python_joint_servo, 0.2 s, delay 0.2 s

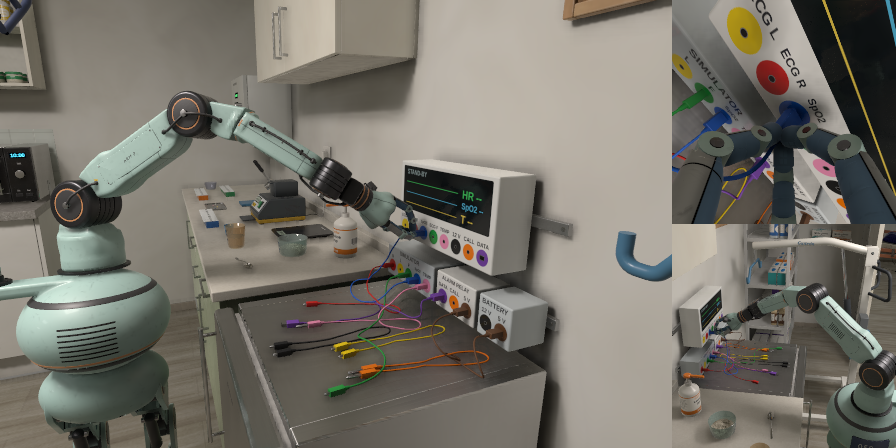R joints 123 54 70 80 31 -33, -361 -742 216, 0 -84 -55, -86 -28 43, 3, tips 0 -10 146, 4 3 144, -11 6 145. Torso joints 281. Base. Camera -1229 -204 483, 90 -35 -24, -37 -93 0
arm.servo_j([2.145, 0.937, 1.217, 1.398, 0.549, -0.577])
arm.gripper.move(0.003)
arm.move_thumb(0.000, -0.010, 0.146)
arm.move_index(0.004, 0.003, 0.144)
arm.move_middle(-0.011, 0.006, 0.145)
torso.move(0.281)
base.move(0.000, 0.000, 0.000)

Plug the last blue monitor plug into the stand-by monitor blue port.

arm.servo_j([2.145, 0.938, 1.217, 1.406, 0.548, -0.585])
arm.gripper.move(0.030)
arm.move_thumb(0.000, -0.023, 0.147)
arm.move_index(0.020, 0.011, 0.147)
arm.move_middle(-0.020, 0.012, 0.147)
